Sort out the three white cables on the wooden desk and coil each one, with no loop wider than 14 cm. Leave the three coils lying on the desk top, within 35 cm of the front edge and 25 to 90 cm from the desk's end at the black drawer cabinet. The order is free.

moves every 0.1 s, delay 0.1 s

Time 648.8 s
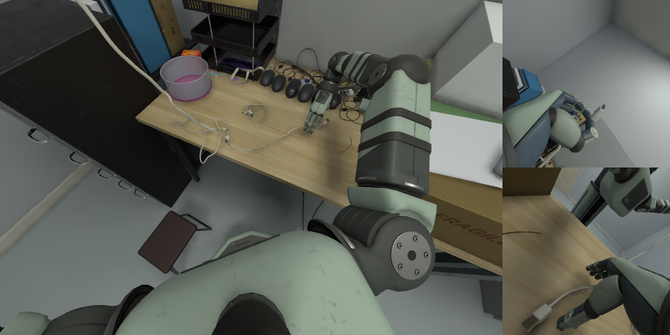C561 R564624368507600494442499419081t513489603i518589604m503590605r489590602e569551324 L445465305579468553556500417000t514469591i517457592m505463553r492463547e387529230

hold
hold
hold
hold
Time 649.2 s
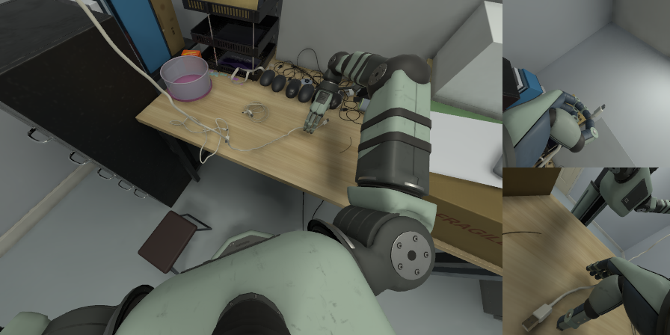C561 R564624368507600494442499419081t513489603i518589604m503590605r489590602e569551324 L445465305579468553556500417000t514469591i517457592m505463553r492463547e387529230

hold
hold
hold
hold
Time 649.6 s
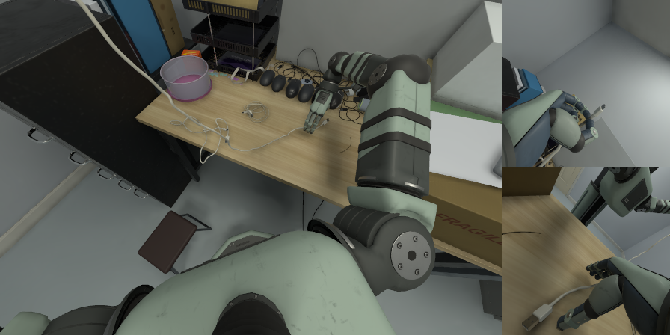C561 R564624368507600494442499419081t513489603i518589604m503590605r489590602e569551324 L445465305579468553556500417000t514469591i517457592m505463553r492463547e387529230

hold
hold
hold
hold
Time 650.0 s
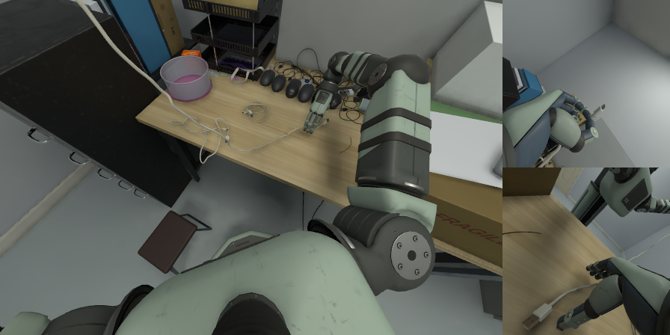C561 R564624368507600494442499419081t513489603i518589604m503590605r489590602e569551324 L445465305579468553556500417000t514469591i517457592m505463553r492463547e387529230

hold
hold
hold
R501501498500498500500t500504501i500499500m500499500r500499500
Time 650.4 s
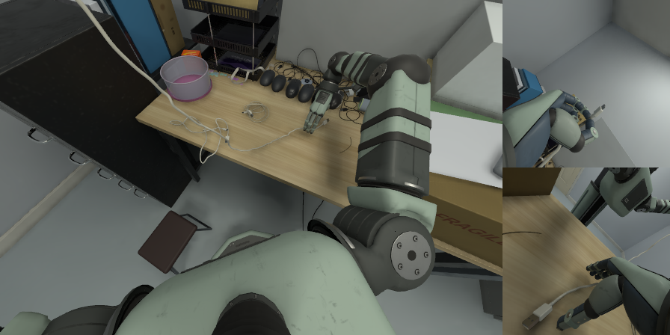C561 R564624368507600494442499419081t513489603i518589604m503590605r489590602e569551324 L445465305579468553556500417000t514469591i517457592m505463553r492463547e387529230

R501502497500495500500t500510501i500496501m500496500r500495500
R501503496500494500500t500513501i500493501m500493500r500492500
R501504496500495500500t499508501i500491501m500490500r500490500
R501504497500497500500t499506500i500489500m500489500r500490500
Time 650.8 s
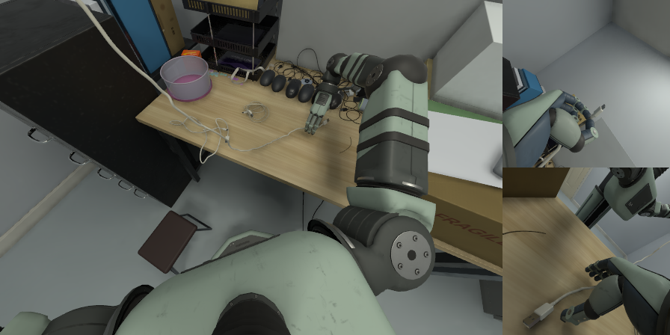C561 R565625367507600495447499415072t513499604i517584605m503585605r489584602e568551324 L445465305579468553556500417000t514469591i517457592m505463553r492463547e387529230

R500504498t500504500i500499500m501500500r500495500
R500504499t500514500i500496501m500499500r500497500
R500505499t500502500i500499500m500498500r500498500
R500505499i500496500m500495500r500497500
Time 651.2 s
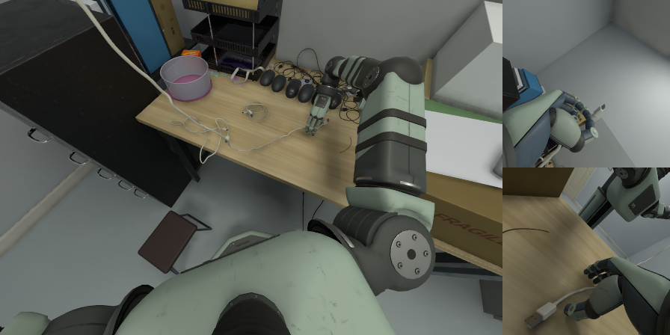C561 R565627367507600495448499414056t513509605i517577606m503579605r490577602e567553325 L445465305579468553556500417000t514469591i517457592m505463553r492463547e387529230

R500505499m500495500
R500505499t500502500i500501500m500499500
R500504499500502500500t501512500i500496501m500499500r500499500
R499502499500511500500t500499500i500498500m500499500
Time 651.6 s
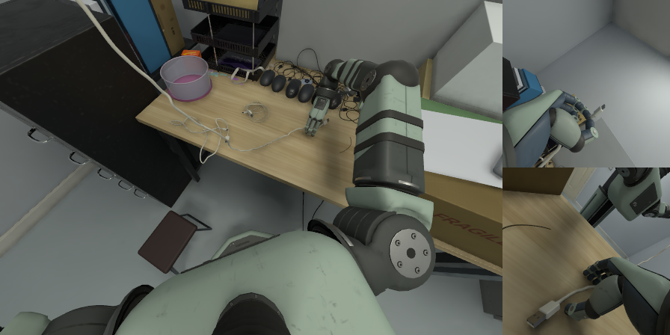C561 R565629367507600494448499415055t512508605i517575606m504575605r490575602e568554325 L445465305579468553556500417000t514469591i517457592m505463553r492463547e387529230

R497502500500522500500
R497502500500528500500t500494500m499498500
R497502500500528500500t501494500
R498501499500525500500
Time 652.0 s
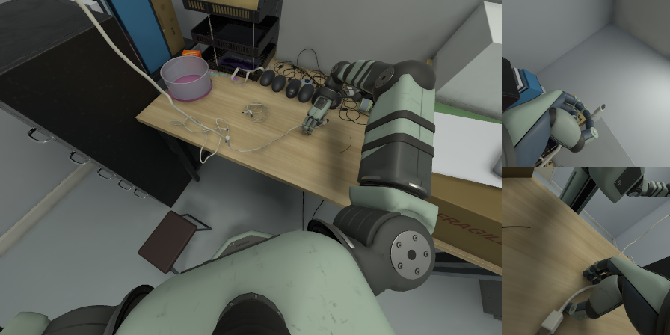C561 R563629367504600493422499438055t511505604i517573606m504574605r490574602e575552323 L445465305579468553556500417000t514469591i517457592m505463553r492463547e387529230

R498501499500522500500t502497500m499499501
R498501500500521500500t503498500
R498501500500521500500
R498501500500521499500t502500500
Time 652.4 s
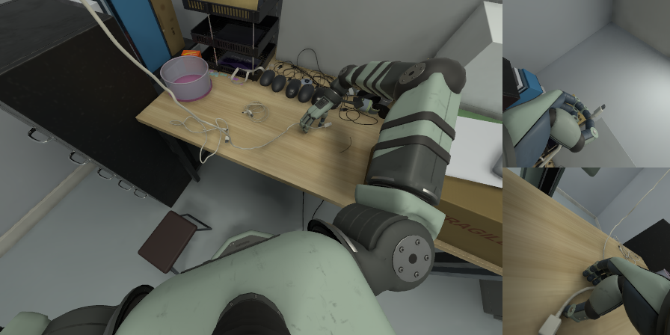C561 R562629367501600492406498465058t513503605i517573606m503572605r490574602e582549318 L445465305579468553556500417000t514469591i517457592m505463553r492463547e387529230

R498501500500520499500t500503500i500499500m500499500r500497500
R499501500500520500500t499509500i500497500m500498500r500494500
R499500500500521500500t499510500i500496500m500498500r500494500
R498500500500524499500t500507500m500497500r500495500
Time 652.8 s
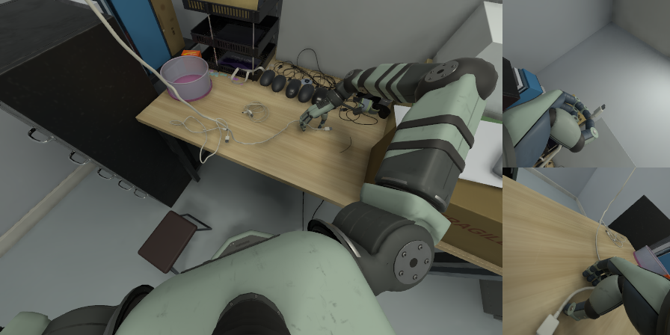C561 R562630368499600492401499489053t513506605i517571606m504571605r490570602e586547315 L445465305579468553556500417000t514469591i517457592m505463553r492463547e387529230

R497500500500528499500t500504500i500498500m500497500r500495500e522498482
R497500500500535500500i500498500m500497501r500495500
R497499501500542500500m500497501
R497499501500544500500r500497500
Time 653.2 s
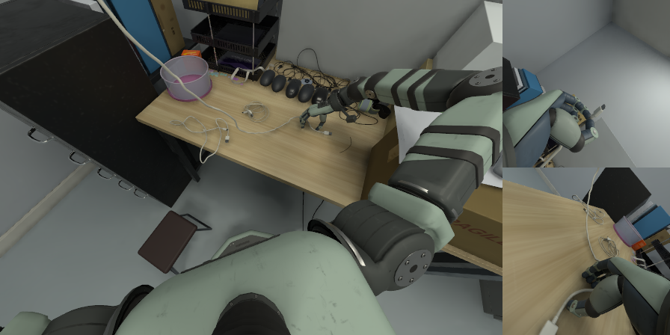C561 R560630368496600492406499535045t512511605i517568606m504568605r490565602e596546307 L445465305579468553556500417000t514469591i517457592m505463553r492463547e387529230

R497499501500545500500i500499500r500497500
R498499501501545500500i500499500m499499500
R498499502501545500500r500498500
R498499502500544500500i500499500m500499500e497496502 L500501499
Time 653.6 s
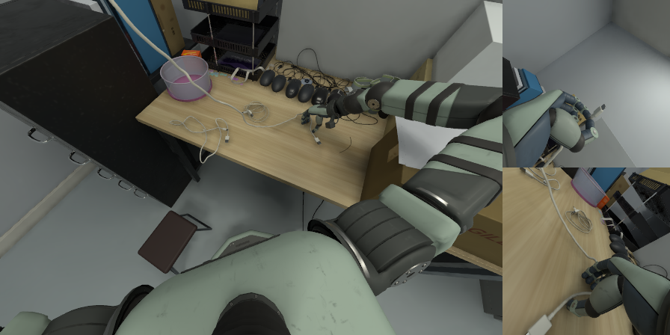C561 R558630369492600497455499589043t512511605i517567606m503566605r490561602e605547297 L445465305579469553556500417000t514469591i517457592m505463553r492463547e387529230

R498499502500544500500m500499500r500499500 L500503499
R498499501501545500500i500499500r500499500 L500506500500502501500
R498500501501545500500m500499500 L500508500500503501500
R498500501500544500500t500501500r500499500 L501511500500504501500
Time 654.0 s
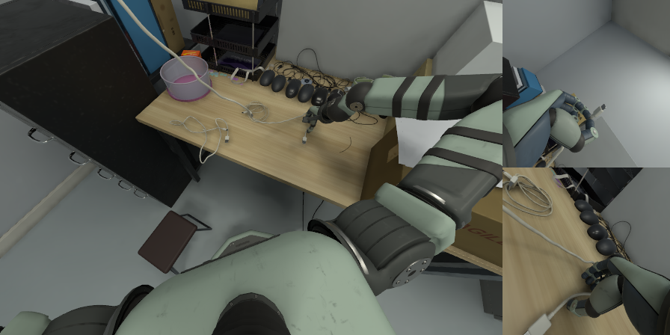C561 R558630370492600502519499598042t512512605i517566606m503565605r490560602e595540304 L446468306580469551554501416000t514469591i517457592m505463553r492463547e386530230

R499500501500544500500 L502513500500505501500
R500501501500545501500i500499500 L502515501499505501500e493513504
R500501501500545501500 L503515501499505501500
R501501500500546500500r500499500 L504515502500504501500
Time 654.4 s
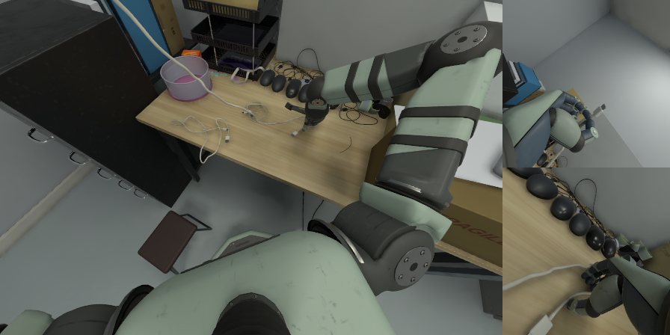C561 R558629371495600507575499566040t512512605i517566606m504564605r490560602e572536317 L447474306584471546548500412000t514469591i517457592m505463553r492463547e383535231

R502502499499546500500m500499501e445505518 L504515502500504501500
R503502498499545500500e443504512 L504516502500505501500
R503503499500546500500t501501500i500499500e445510510 L504516501500505501500
R503503499500546500500e452518508 L503516502500505501500
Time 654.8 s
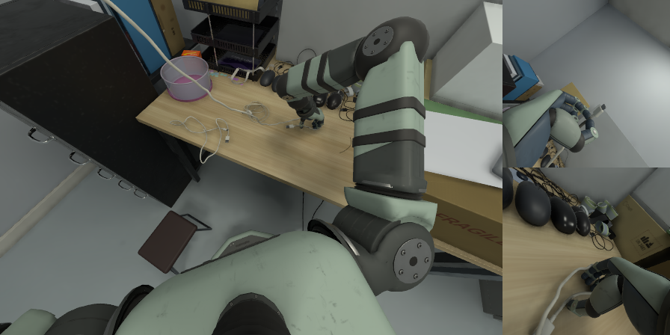C561 R559629371501600509600498505039t511512604i517565606m504562605r490559602e549538323 L449481307587472540542501409000t514469591i517457592m505463553r492463547e381540231

R504503499499545500500m499500500r500499500e456525507 L504515503500505501500
R504503499499545500500e461535508 L505515503499505501500
R504504500500546500500t502502500e466544508 L505515503499504501500
R505504499500546500500e475550507 L505516503500504502500
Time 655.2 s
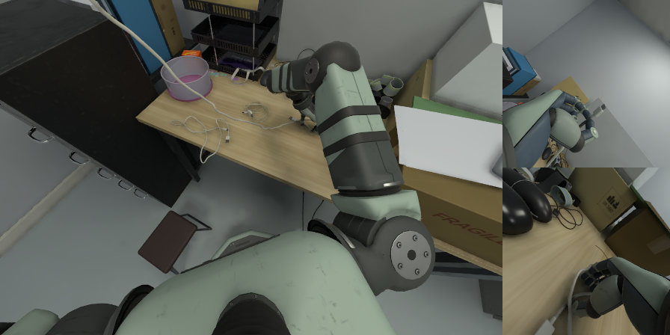C561 R560629371506600507586498449039t510512604i517564606m503562605r490559602e536546325 L450487308590473535536501407000t514469591i517457592m505463553r492463547e380544231

R504504499500545501500e489554507 L506516503500505502500
R503504500500544501500e504546508 L505515503499505501500
R502504499499544500500i500499500e518530508 L505515503500504501500
R503503497499545500500e529517506 L505515502500505501500
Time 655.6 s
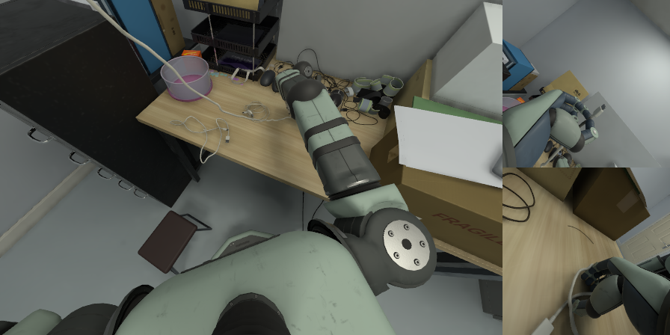C561 R559629371508600503530500405037t510514604i517564606m503562604r490558602e533567328 L451495309592474528529501404000t514469591i517457592m505463553r492463547e378549230

R505503497499546500500e536510505 L505516503500505501500
R505503498499545500500m500500501r500499500e537504504 L505515503500505501500
R504503498500545500500e535500502 L505515503499504501500
R504503498500546500500e533502501 L505515503499504501500
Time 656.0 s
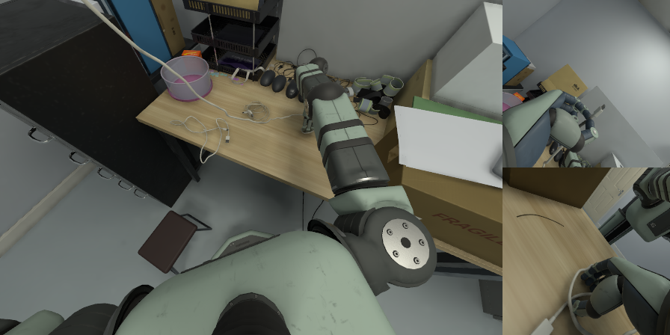C561 R559629370508600497465500406037t509514604i517563606m504562604r490558602e546567330 L452502310594476522523501403000t514469591i517457592m505463553r492463547e376553230

R504503498500545501500e529503499 L505516503500505501500
R503503498500544501500e525504498 L504515503500505501500
R502503498500540500500e523501498 L503514503500504501500
R503502498500525500500 L502508502500502501500
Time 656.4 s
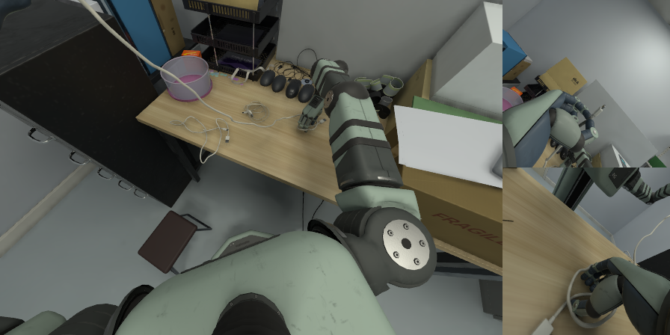C561 R559629370504600493416500446036t510514604i517563606m504561604r490558602e556567330 L454508311596477516516500401000t514469591i517457592m505463553r492463547e376556230

L502503500
R504502499500502500500
hold
hold
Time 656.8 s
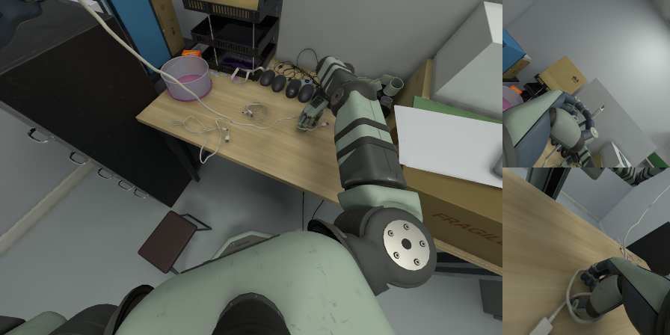C561 R559629369503600492412499453036t511514604i517563606m504561604r490558602e558567329 L454509311596477515516500401000t514469591i517457592m505463553r492463547e375556230

hold
hold
L501499500
L502499501
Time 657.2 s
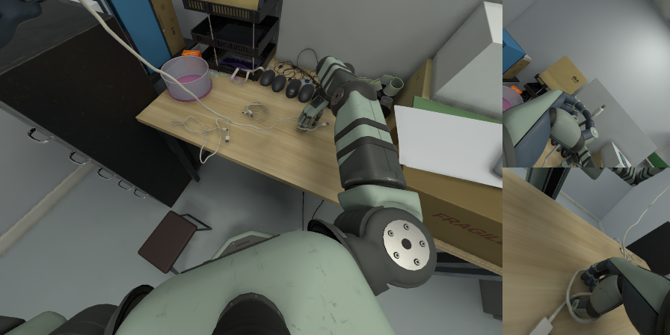C561 R559629369503600492412499453036t511514604i517563606m504561604r490558602e558567329 L454509311596477515516500401000t514469591i517457592m505463553r492463547e376556230

hold
hold
hold
hold
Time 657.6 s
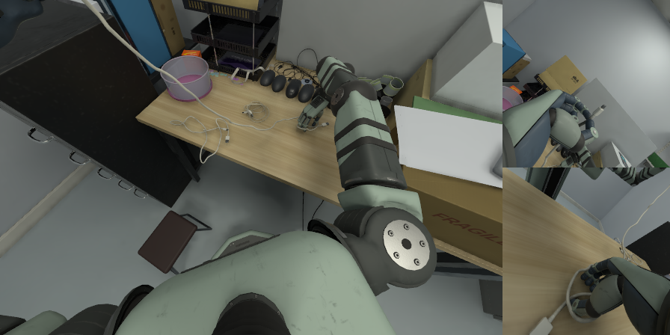C561 R559629369503600492412499453036t511514604i517563606m504561604r490558602e558567329 L454509311596477515516500401000t514469591i517457592m505463553r492463547e376556231

hold
hold
hold
hold
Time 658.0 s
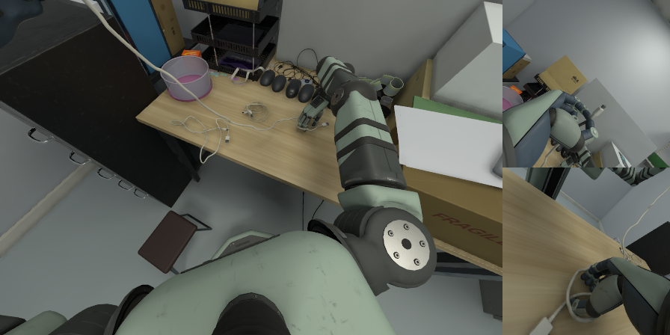C561 R559629369503600492412499453036t511514604i517563606m504561604r490558602e558567329 L454509311596477515516500401000t514469591i517457592m505463553r492463547e376556231

hold
hold
hold
hold
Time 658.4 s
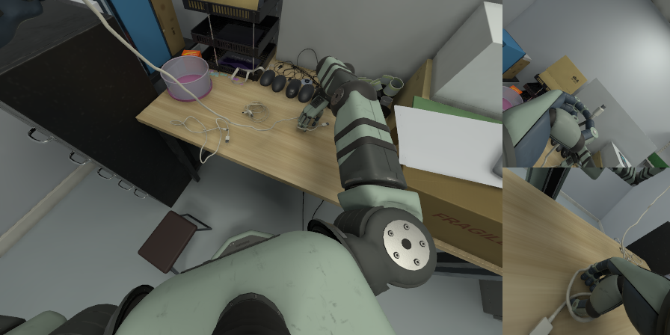C561 R559629369503600492412499453036t511514604i517563606m504561604r490558602e558567329 L454509311596477515516500401000t514469591i517457592m505463553r492463547e376556231

R504502500500493500500t502501501m500500501 L504504501
R505501500500486500500r500501500 L507508503
R505500500501482500500m500501501r500504500 L508510504
R504500500501482501500m500502501r500506500 L509510504
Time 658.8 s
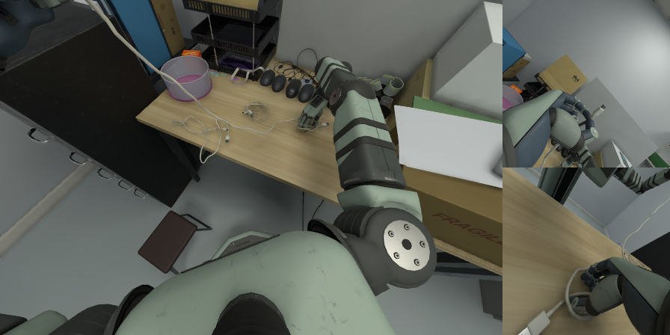C561 R559629369505600492420499440034t514516605i517563606m504561605r490558602e556565329 L456512312596477515516500401000t514469591i517457592m505463553r492463547e376557232

R504499500500482501500t499499500r500506500 L509510504
R504498500500482501500m500503501 L508510503
R504496500501482501500m500503500 L505506501
R503494499501483500500
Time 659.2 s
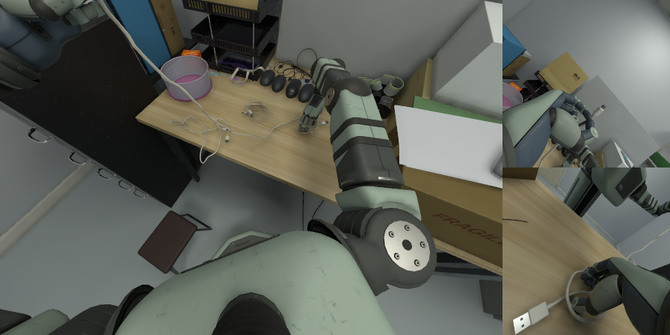C561 R560628369506600493438498421036t513515605i517563606m503564606r490564602e553564329 L459516314596477515515500401000t514469591i517457592m505463553r492463547e376558233

R502489499501484500500m500501500
R501485499500485500500m500499500
R501484499500485500500m500499500
R501485499500485500500
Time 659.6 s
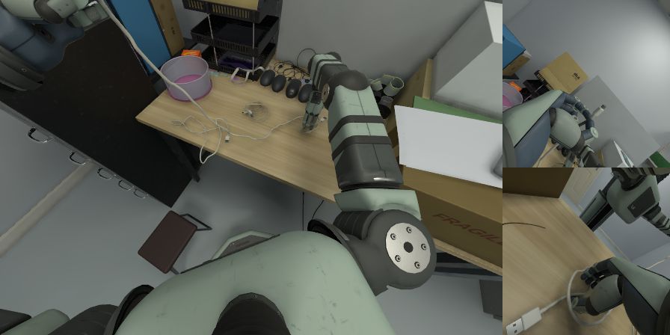C561 R561624370507600495455499411036t513515605i517563606m503564605r490564602e550561329 L459516314596477515515500401000t514469591i517457592m505463553r492463547e376558233

R501491499500490500500
R500496499
hold
hold
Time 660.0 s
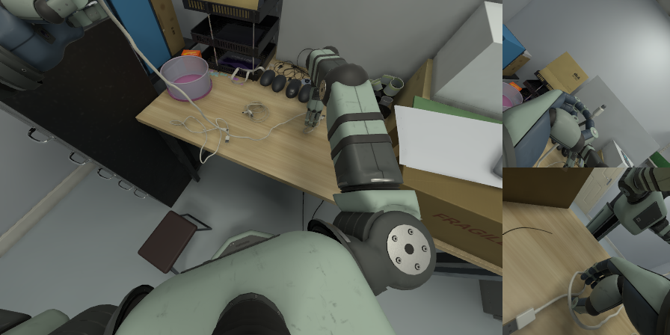C561 R561621370508600496466499406036t513515605i517563606m503564605r490564602e548557329 L459516314596477515515500401000t514469591i517457592m505463553r492463547e376558233

hold
hold
L500500498
L499500498
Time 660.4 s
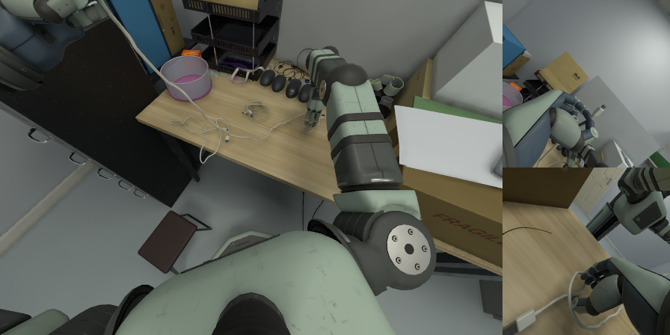C561 R561621370508600496466499406036t513515605i517563606m503564605r490564602e548557329 L459516314596477515515500401000t514469591i517457592m505463553r492463547e376558233

hold
hold
hold
hold
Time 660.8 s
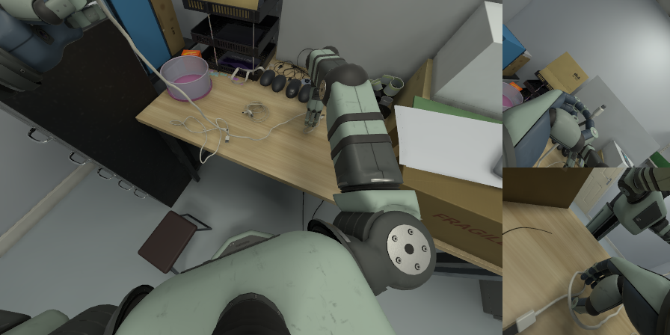C561 R561621370508600496466499406036t513515605i517563606m503564605r490564602e548558329 L458516313596477515516500401000t514469591i517457592m505463553r492463547e376558233

hold
R500499498500499500500
R500496498500493501500
R499492498500487501500
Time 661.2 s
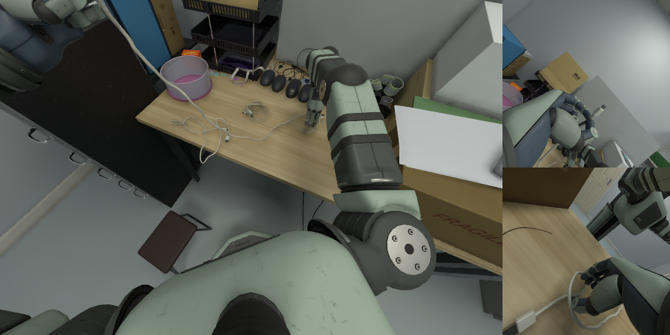C561 R561620370508600496470499405036t513515605i517563606m503564605r490564602e547557328 L458516313596477515515500401000t514469591i517457592m505463553r492463547e375558233

R499490498501484500500
R499490498501481500500
R500493499500468500500
R501497501500454500500
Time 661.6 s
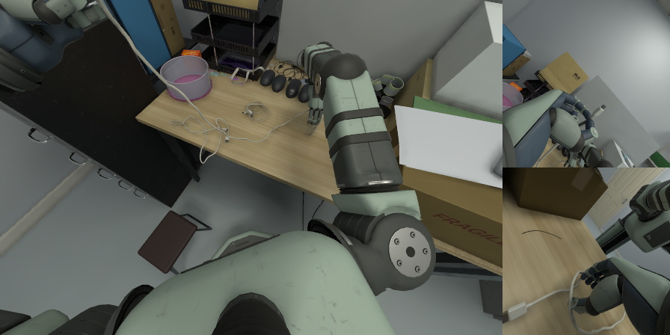C561 R560617370508600499503499400036t513515605i517563606m503564605r490564602e540550327 L458516313596477515515500401000t514469591i517457592m505463553r492463547e375558233

R501498502500448500500
R500498502500447500500
R500498501500446500500
R501498501501446501500
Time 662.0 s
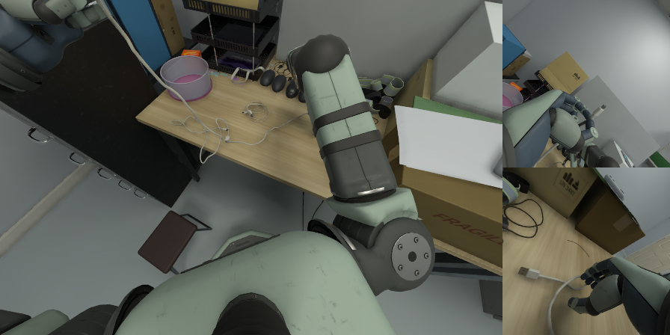C561 R561617371506600505573499432036t513515605i517563606m503564605r490564602e525539319 L458516313596477515515500401000t514469591i517457592m505463553r492463547e376558233

R501498500501447501500
R501498500500447500500e470483474
R500499501500446500500e482482477
R500499501501446501500e507474483
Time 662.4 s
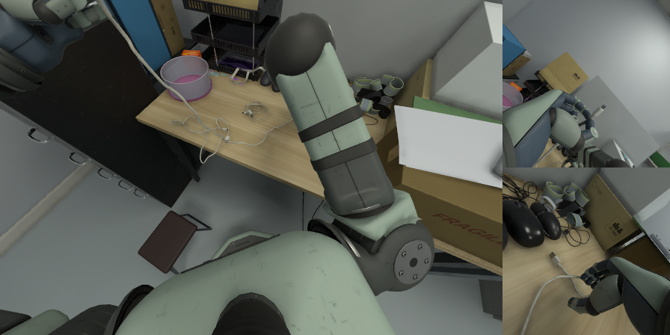C561 R561616372501600508600499495036t513515605i517563606m503564605r490564602e515532310 L458516313596477515515500401000t514469591i517457592m505463553r492463547e376558233

R500499500501447501500e521472488
R501499500501446500500
R500499500501446500500
R500499500501446501500
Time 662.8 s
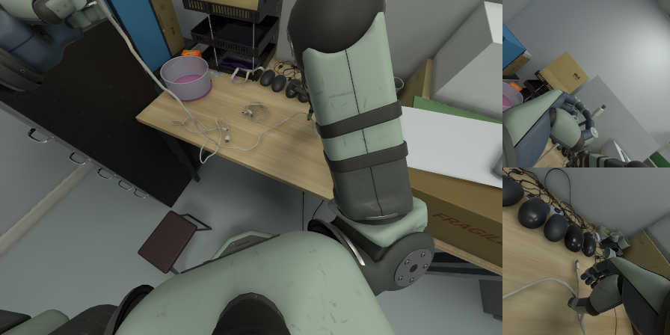C561 R560616372495600506566499575036t513515605i517563606m503564605r490564602e524519304 L458516314596477515515500401000t514469591i517457592m505463553r492463547e376558233

R501499500501446501500
R502498499501446501500
R503498500501447501500
R503498500500446500500
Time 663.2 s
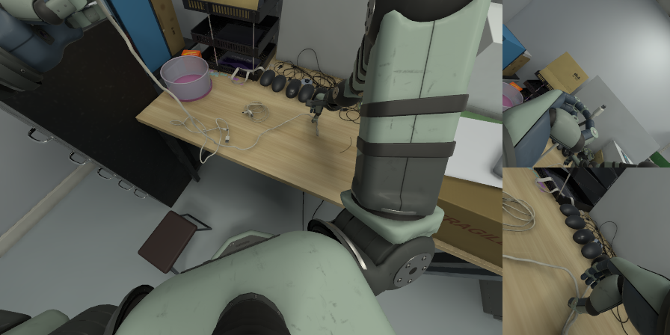C561 R560616371491600500493499600036t513515605i517563606m503564605r490564602e547517307 L458516314596477515515500401000t514469591i517457592m505463553r492463547e375558233

R503499500500446500500
R503500499500445501500
R503500499500445501500
R503499499500447501500
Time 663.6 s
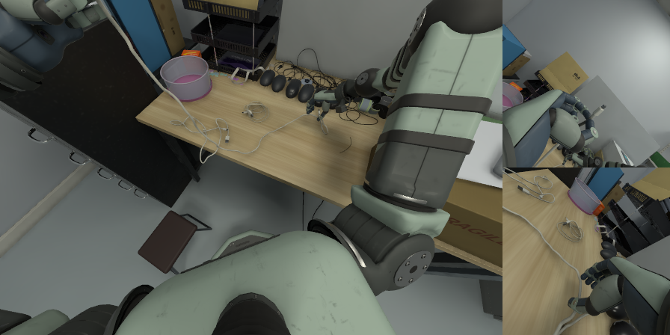C561 R561616371494600494424499564036t513515605i517563606m503564605r490564602e566527313 L458516314596477515516500401000t514469591i517457592m505463553r492463547e375558233

R503499498500451501500
R503500498501455500500e532547513
R503500499501462500500
R504499500500472500500
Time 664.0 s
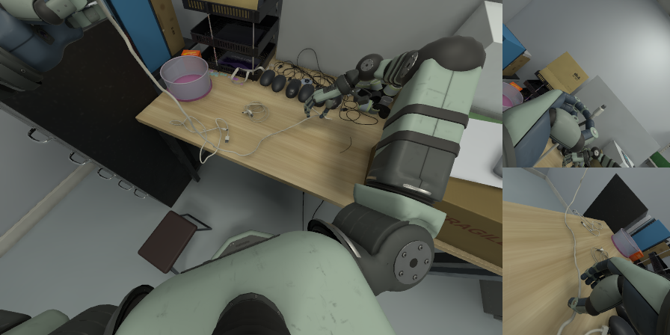C561 R562616371499600492400499503036t513515605i517563606m503564605r490564602e579546318 L458516314596477515516500401000t514469591i517457592m505463553r492463547e375558233

R504500499500480500500
R502500499501483500500
R500499499501488500500e501507501
Re500493499
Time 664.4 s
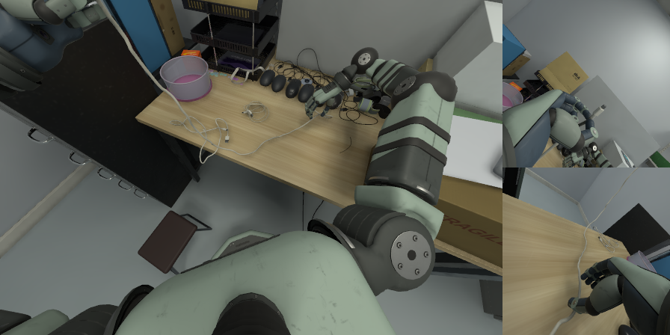C561 R563616371501600492402499479036t513515605i517563606m503564605r490564602e582556319 L458516314596477515515500401000t514469591i517457592m505463553r492463547e375558233

Re499485497
Re499484496
R499499499500500499500e499487497
R500499499e499488496
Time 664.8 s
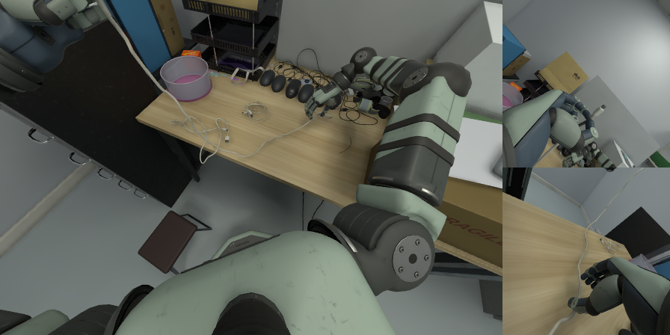C561 R563617371501600492403499477036t513515605i517563606m503564605r490564602e583550318 L458516314596477515516500401000t514469591i517457592m505463553r492463547e375558233

Re500489496
hold
Re500494498
hold
